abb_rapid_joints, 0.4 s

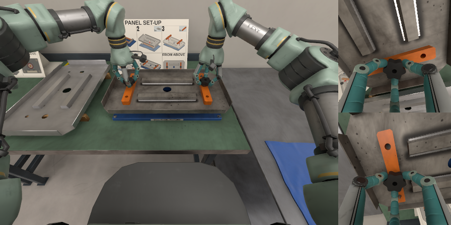R joints 96 24 -79 72 -137 132 131, 591 -160 960, 0 0 -100, 66 75 0, 38, tips 0 -26 147, 24 13 147, -23 14 147. L joints 111 26 -108 73 -103 106 -157, 590 180 960, 0 0 -100, -98 -22 0, 38, tips 0 27 147, 23 -14 147, -24 -14 147. Torso joints 260. Base. Head 0 48. Camera 105 0 1294, 66 0 -75, 0 -100 0
T_ROB_R: MoveAbsJ [96.3,24.2,-79.1,71.6,-137.3,131.6,131.3], vmax, fine, tool0;
T_ROB_R: g_MoveTo 37.7;
T_ROB_R: Set_thumb [0.0,-26.3,147.0];
T_ROB_R: Set_index [23.9,13.3,147.1];
T_ROB_R: Set_middle [-23.3,13.7,147.1];
T_ROB_L: MoveAbsJ [111.2,25.8,-108.3,72.7,-103.1,105.8,-157.5], vmax, fine, tool0;
T_ROB_L: g_MoveTo 38.1;
T_ROB_L: Set_thumb [0.0,26.5,147.1];
T_ROB_L: Set_index [23.1,-13.7,147.3];
T_ROB_L: Set_middle [-24.1,-13.7,147.3];
Set_torso [260.4];
Set_base [0.0,0.0,0.0];
Set_head [0.1,48.1];

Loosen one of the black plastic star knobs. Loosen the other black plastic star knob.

T_ROB_R: MoveAbsJ [96.6,24.2,-79.2,71.5,-137.3,131.9,131.5], vmax, fine, tool0;
T_ROB_R: g_MoveTo 19.1;
T_ROB_R: Set_thumb [0.0,-2.0,133.2];
T_ROB_R: Set_index [-6.4,-2.9,127.1];
T_ROB_R: Set_middle [5.2,-4.2,127.0];
T_ROB_L: MoveAbsJ [111.4,25.9,-108.3,72.9,-103.1,105.9,-157.7], vmax, fine, tool0;
T_ROB_L: g_MoveTo 19.0;
T_ROB_L: Set_thumb [0.0,3.4,134.0];
T_ROB_L: Set_index [-6.5,4.5,126.4];
T_ROB_L: Set_middle [6.6,2.8,127.3];
Set_base [0.0,0.1,0.0];
